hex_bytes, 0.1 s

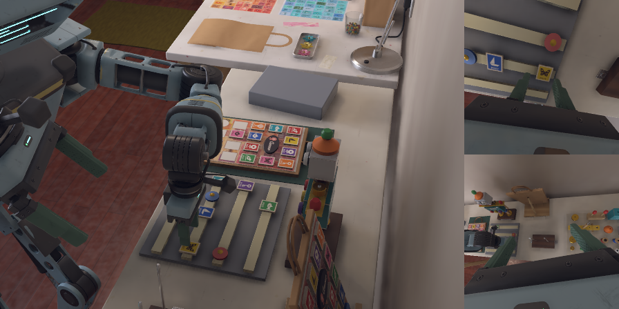R -189 499 541, 65 76 2, -3 5 -100, 110. L -98 884 860, -1 100 1, -26 0 -97, 46. Base. Camera 951, -1 62 78, 100 1 0

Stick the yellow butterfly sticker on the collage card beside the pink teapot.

8008008008008008000007FD81580380080080094B800800800
